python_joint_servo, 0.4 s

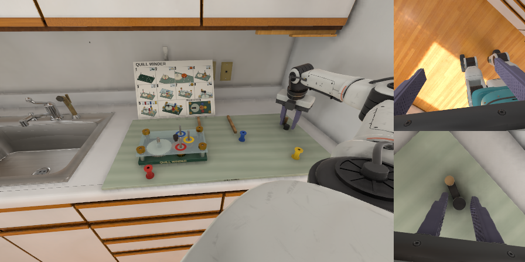R joints 76 104 -83 60 -98 77 56, 191 -843 39, -4 -29 -96, -99 13 0, 42. L joints 141 48 -105 118 131 -96 68, 319 192 244, 0 0 -100, 0 -100 0, 128. Torso joints 388. Base. Head -51 35. Camera 125 -69 449, 51 -64 -57, -78 -62 0
right.servo_j([1.333, 1.812, -1.443, 1.050, -1.716, 1.336, 0.979])
right.gripper.move(0.042)
left.servo_j([2.465, 0.846, -1.830, 2.061, 2.280, -1.683, 1.178])
left.gripper.move(0.128)
torso.move(0.388)
base.move(0.000, 0.000, 0.000)
head.move(-0.897, 0.610)

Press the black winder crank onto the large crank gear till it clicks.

right.servo_j([1.333, 1.812, -1.444, 1.051, -1.715, 1.335, 0.978])
right.gripper.move(0.002)
